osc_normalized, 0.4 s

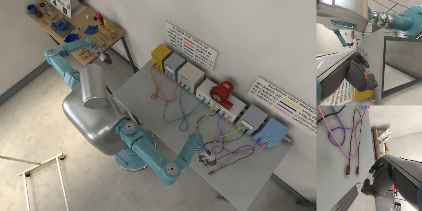R 248 -650 89, -49 -21 -84, 38 -92 1, 12, tips 17 28 107, 17 67 108, 6 43 74. L 380 424 140, 58 -27 -77, 42 91 0, 13, tips 17 -27 107, 17 -67 108, 6 -44 74. Base. Camera 22 -631 1358, 23 35 -91, 68 -72 -11

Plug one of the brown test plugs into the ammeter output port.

[0.065, -0.005, -0.113, -0.003, 0.053, -0.649, 0.74, 0.000, 0.000, 0.000, 0.000, 0.000, 0.000, 0.000, 0.000, 0.000, 0.000, 0.000, 0.000, 0.000, 0.000, 0.000, 0.73, 0.000, 0.000, 0.000, 0.000, 0.000, 0.000, 0.000, 0.000, 0.000, 0.000, 0.000, 0.000]
